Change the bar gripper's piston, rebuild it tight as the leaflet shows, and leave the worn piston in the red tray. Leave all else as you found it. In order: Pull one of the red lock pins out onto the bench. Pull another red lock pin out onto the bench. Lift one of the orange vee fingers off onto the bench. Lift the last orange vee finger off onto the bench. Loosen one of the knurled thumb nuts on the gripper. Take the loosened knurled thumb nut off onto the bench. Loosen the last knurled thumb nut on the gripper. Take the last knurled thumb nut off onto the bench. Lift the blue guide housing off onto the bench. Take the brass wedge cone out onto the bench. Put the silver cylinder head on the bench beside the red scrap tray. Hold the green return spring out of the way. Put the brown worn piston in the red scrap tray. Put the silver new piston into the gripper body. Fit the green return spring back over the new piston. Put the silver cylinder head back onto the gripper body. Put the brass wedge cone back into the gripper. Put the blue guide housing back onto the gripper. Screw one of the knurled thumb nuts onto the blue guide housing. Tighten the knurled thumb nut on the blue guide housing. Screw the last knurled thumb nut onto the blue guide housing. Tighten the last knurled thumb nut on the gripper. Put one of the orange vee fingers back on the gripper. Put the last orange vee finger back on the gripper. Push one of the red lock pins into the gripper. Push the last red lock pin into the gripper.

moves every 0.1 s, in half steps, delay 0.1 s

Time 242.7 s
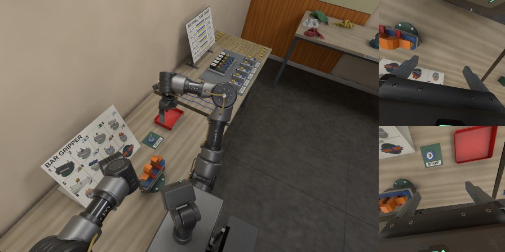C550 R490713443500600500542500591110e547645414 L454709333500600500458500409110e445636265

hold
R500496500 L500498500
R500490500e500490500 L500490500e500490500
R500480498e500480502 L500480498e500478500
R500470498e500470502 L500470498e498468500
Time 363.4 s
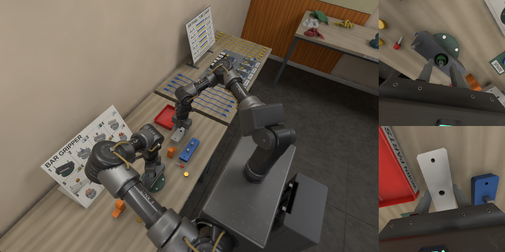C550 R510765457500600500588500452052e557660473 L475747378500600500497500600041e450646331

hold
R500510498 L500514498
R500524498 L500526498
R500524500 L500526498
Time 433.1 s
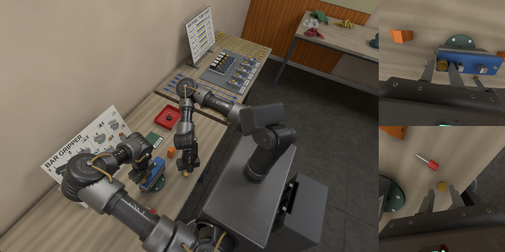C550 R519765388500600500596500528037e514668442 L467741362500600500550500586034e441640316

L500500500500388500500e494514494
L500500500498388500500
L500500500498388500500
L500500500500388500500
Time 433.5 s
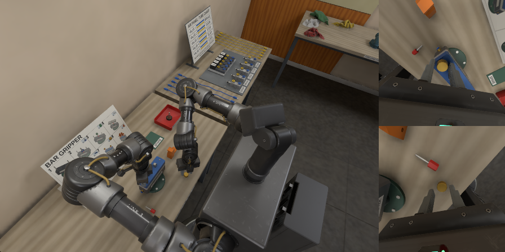C550 R519765388500600500596500528037e514668442 L467741362500600500480500598034e440644315

L500500500500388500500e496514496
L500500498500388500500e502496502
L502500500500390500500e504488504
L502500500500390500500
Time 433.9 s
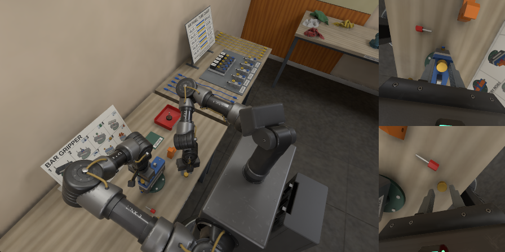C550 R519765388500600500596500528037e514668442 L467741362500600500414500551034e439647315

L500500500500388500500
L498500500500392500487e496514496
L500500500500426500500
L502500498500464500500e502492502
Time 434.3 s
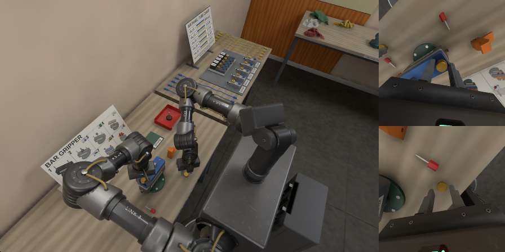C550 R519765388500600500596500528037e514668442 L467741362500600500406500466030e439648314

L500500498500486500500
hold
L500500498500500500494
hold
hold
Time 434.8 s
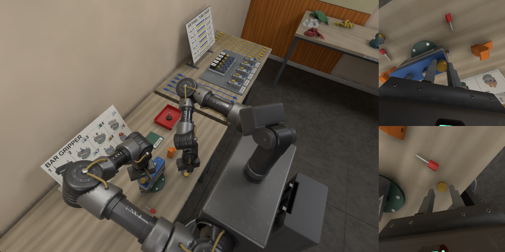C550 R519765388500600500596500528037e514668442 L467741362500600500410500457026e439647314

hold
R500512500 L500500498500550500500
R500522500 L500500498500600500500
R500524500 L502500498500620500500e511478509
R500520500 L502500498498624500500
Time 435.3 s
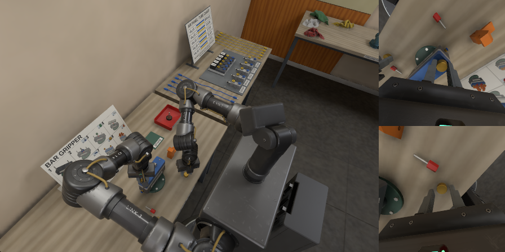C550 R519768388500600500596500528037e514671442 L467741362500600500400500501026e439646314

R502514500500498500500 L502500498500624500500
R500508500500498500484 L502500498500622500500
R500504498 L502500498500622500500e513478511
L502500498500624500500
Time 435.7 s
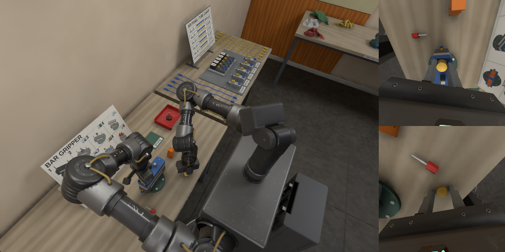C550 R519770388500600500596500529037e515674442 L467741362500600500439500579026e440642315

L502500498500622500500
L502500498500624500500
L502500498500622500500e513476509
R500500500500500500494 L502500498500622500500
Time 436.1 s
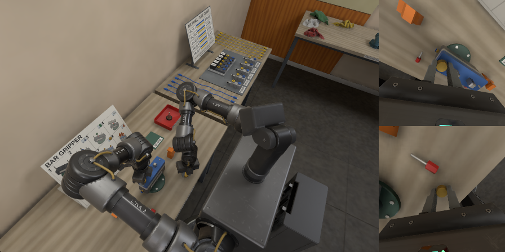C550 R519771388500600500596500529025e515674442 L467741363501600500524500597026e442638317

L502500498500622500500
L502500498500622500500
L502500496500622500500e515476509
L502500496500622500500
